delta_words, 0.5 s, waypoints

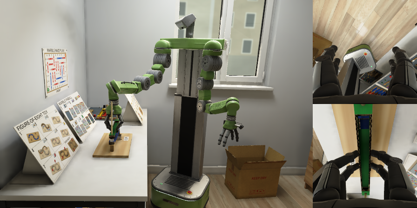R -242 463 1348, 1 100 5, -100 1 -5, 23, tips 18 -20 146, 18 19 146, -18 19 146, -18 -20 146. L 500 561 1432, 0 100 0, -78 0 -62, 126, tips 18 74 147, 18 -74 147, -18 -74 147, -18 74 147. Base. Camera 1350, 1 22 98, 100 -4 0

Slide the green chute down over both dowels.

R down 2 tipaway 0 open 1t500492500i500504499m500504499r500497499 L right 0 B500500500
